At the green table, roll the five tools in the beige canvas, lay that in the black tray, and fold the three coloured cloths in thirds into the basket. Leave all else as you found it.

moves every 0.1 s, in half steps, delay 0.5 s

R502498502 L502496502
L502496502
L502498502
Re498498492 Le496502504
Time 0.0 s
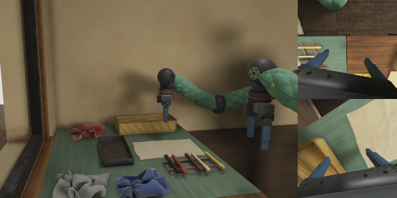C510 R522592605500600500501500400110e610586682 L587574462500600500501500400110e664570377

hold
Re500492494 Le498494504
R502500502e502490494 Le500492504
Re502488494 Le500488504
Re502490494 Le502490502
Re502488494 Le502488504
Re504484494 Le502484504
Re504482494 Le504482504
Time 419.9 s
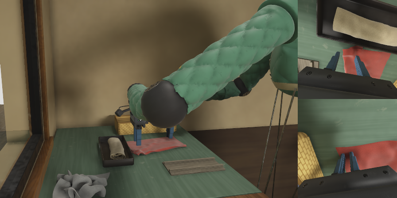C510 R528617604494600498541501409015e640557669 L489604543500600500476500597046e515534420

R504468496502502502504
R507462484
R513466469500500500511
R518470453500498500500
R521472441500498500506
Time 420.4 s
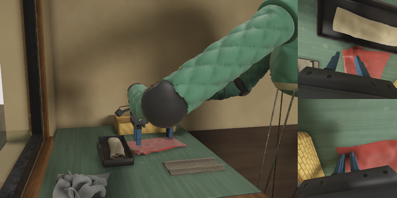C510 R527616605494600498541501409015e640556670 L489604543500600500476500597046e515534420

R525478433500498500500
R525484433500498500505
R525490435
R525496439500498500505
R525498439
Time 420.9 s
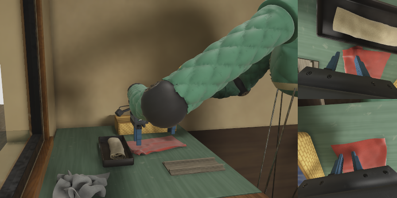C510 R530608596493600499541502409032e638557668 L489604543500600500476500597046e515534420

R525498439500498500505
R525498437
R525498443500498500500
R516498463
hold
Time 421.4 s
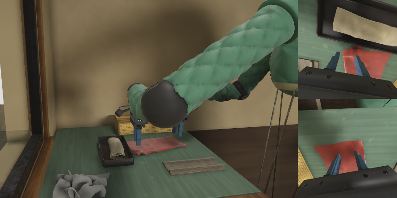C510 R537606579493600499543502410042e635562662 L489604543500600500476500597046e515534420

hold
hold
hold
R508508502 L512512497500486500500
R512520505498500498500 L522528493500472500500
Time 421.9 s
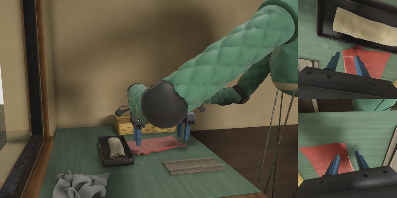C510 R541606568493600499544502410047e634566656 L489604543500600500476500597046e515534420

R512524507 L524534493498470500500
R510522508500500498500 L518530495498476500500
R508520506 L510524500500486500500
R506518504 L508522500500492500500
R504516502 L506518500500494502500
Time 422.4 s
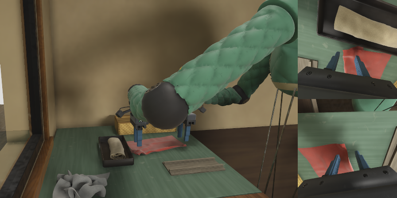C510 R542608568494600499544502410047e635566656 L491607543500600500467500594046e517536420

R504512502 L504514502
R502510502 L504510502500498500500
R502508502 L504508502
R502504500 L502504500
hold
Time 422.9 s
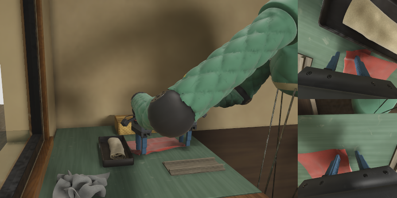C510 R543614569495600498544501410047e637567656 L494614542500600500454500589046e520540420

hold
hold
R502500502 L504500500
R502504502 L502504500
L502506500
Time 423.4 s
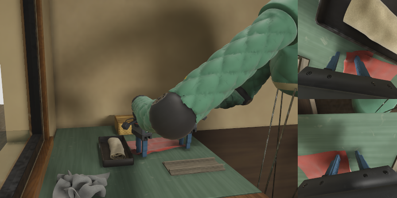C510 R543616569495600499544501410047e638568656 L494616542500600500453500588046e520541420

R502502500 L502506500
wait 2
L502504500
hold
R502502500
hold
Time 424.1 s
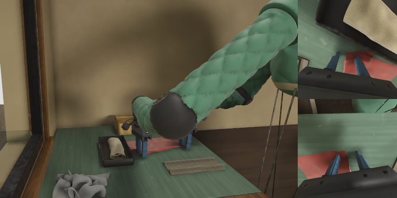C510 R543617569494600499544501410047e638568656 L494617542500600500453499588046e520542420

R502502502498500500496 L504502500498500500496
R500502504
R500502506498500500496 L502504500498500498496
R500502508
R500502508500500500496 L504502498500500500496
R498502508
R498502508500498498496 L504502498498500500496
R498500508
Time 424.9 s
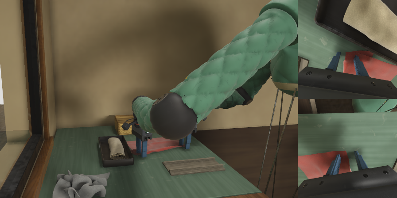C510 R543617570494600499544501410039e638568656 L494617542499600500453499588038e520542420

R498500508498500500496 L504502500498500498496
R498500508
R500500508500500500496 L504502500500498498496
R498502510500500500500
R498502508500500500496 L504504498498500500496
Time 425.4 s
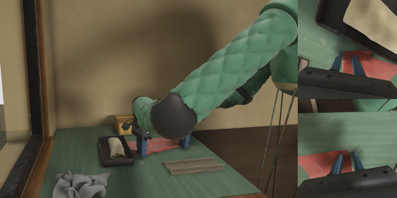C510 R542616571495600499544501410030e638567657 L494617542499600500454499589030e520542420

R500500506
R502502502500500500496 L504504498498500500496
hold
R502502500500500500496 L504504498500500498496
hold
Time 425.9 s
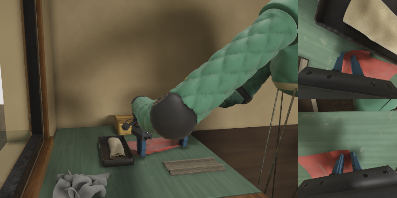C510 R541616574495600498544501410018e638566658 L494617542500600501453499588019e520542420

R502502500500500500497 L504504498500500500496
L504504498498500500500
R502502502500500500497
hold
R502502500500500500497 L502504498500500500497
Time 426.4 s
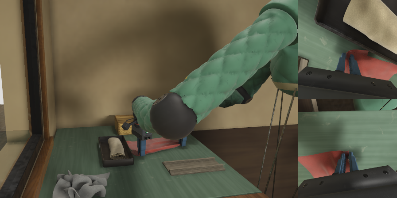C510 R541616574495600499544501410012e638566658 L494617542500600500453499588013e520542420

R504502500
hold
hold
R504500500 L504502498498500498497
R504500500500500500505 L504500498498500498505
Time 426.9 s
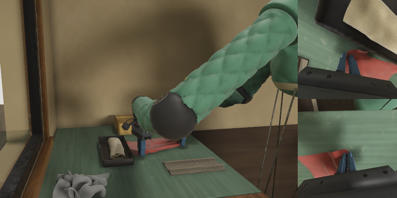C510 R541616574495600499544501410002e638566658 L494617542499600500453500588009e520542420

R504496500 L502498500498500500505
R504492500 L502494500500500500505
R502486500 L502486502
R502478502498500502500 L500476504500500500505
R502468504 L496468510498500500500
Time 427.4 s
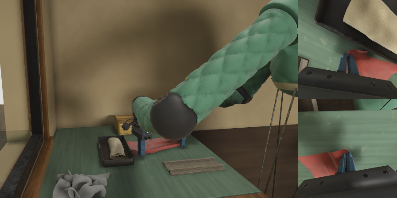C510 R541616574495600499544501410002e638566658 L494617542500600500453500588006e520542420

R502464506498500504500 L495462514
R500458510500500504500 L495456520500502500500
R501454514500502506500 L493454524500504500500
R499452518498504506500 L491450530500506500500
R499448524496506508500 L488444539500506500500
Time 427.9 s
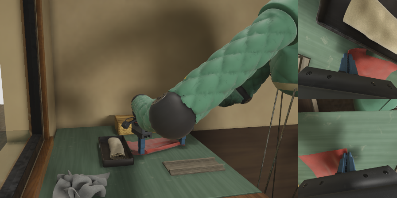C510 R541613574494600498544501410002e638565659 L494614543500600500453500588003e519541421

R497444528496506508500 L488440545500508500500
R497442530496506508500 L488440545498508500500
R493440532496508508500 L484438547500510500500
R493442532496508508500 L486440547500508500500
R494440534498506510500 L484438549500508500500
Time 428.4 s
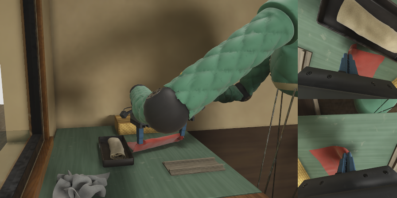C510 R540602578489599497542502409002e640562663 L491602549501600500456500590003e515538427

R495440532498506510500 L484438551500508502500
R493438532496508508500 L484436553500508502500
R492438534496508508500 L482434555500508500500
R492440536496506508500 L480436555500508500500
R492440536496506508500 L482438555500508500500
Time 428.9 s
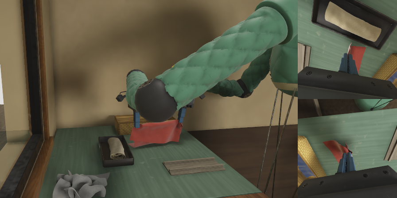C510 R538587586481598495536502407002e643557670 L487587561501600499462501593003e508533438

R492448534496504506500 L484444553500508502500
R491452532496504506500 L484450549500506502500
R491458532498504506500 L486458545
R491462532498504506500 L486460543500504500500
R491466532498504504500 L488466541
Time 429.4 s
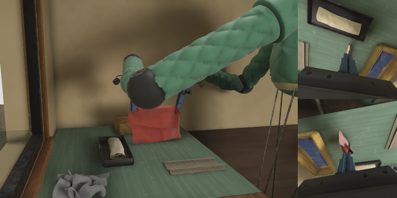C510 R536572595473596493530502405002e645551676 L482571575501600499469501595003e502527453

R493468532 L488468539500504502500
R493470532500502502500 L488470539
R493474530498502504500 L490472537
R493478528 L489476533
R493482526500502502500e503482514 L491482528500502500500
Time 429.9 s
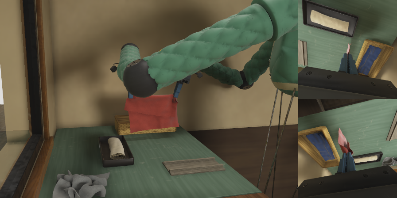C510 R533561604468594491527500404002e647546681 L478560588501600499474501597003e499521467

R497488516e498486510 L495490516
R500494504e496496502
L500498496502500502500
hold
hold
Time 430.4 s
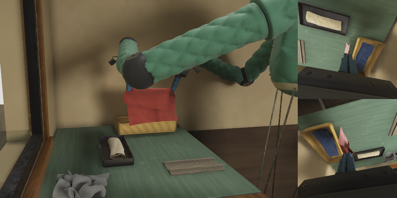C510 R531555613465593491525499403002e649541685 L475553599501600499475501597003e498517477

hold
hold
L500498496
hold
hold
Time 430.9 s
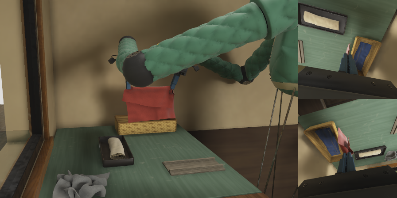C510 R530554615465593491524500403002e650540685 L475553601501600500476501597003e498517478

hold
hold
hold
hold
hold
